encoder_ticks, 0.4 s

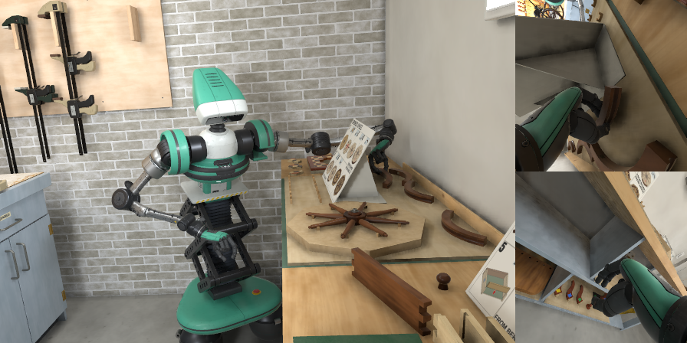R joints -19 43 -17 131 34 -23 -22, 368 -102 638, 36 20 -91, 58 71 39, 26, tips 15 26 124, 24 67 125, 6 67 125, -10 40 66, -21 39 60. L joints 57 72 -5 46 102 -112 -138, 467 614 893, 55 -9 -83, 20 98 3, 18, tips 15 -31 124, 23 -64 125, 6 -63 125, -10 -40 63, -21 -39 57. Torso joints 139. Base. Camera 1798 -633 1344, -88 42 -23, 45 89 -7
1836,2538,1859,3543,2430,1787,1799,26,15,26,124,24,67,125,6,67,125,-10,40,66,-21,39,60,2699,2869,1994,2570,3213,771,475,18,15,-31,124,23,-64,125,6,-63,125,-10,-40,63,-21,-39,57,139,0,0,2048

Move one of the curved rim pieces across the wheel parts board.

1837,2538,1859,3542,2431,1788,1799,26,15,27,124,24,67,125,6,68,125,-10,41,66,-21,39,60,2487,2962,2136,2658,3324,872,611,3,17,-55,115,22,-53,121,6,-51,119,-10,-40,59,-20,-40,54,139,0,0,2048
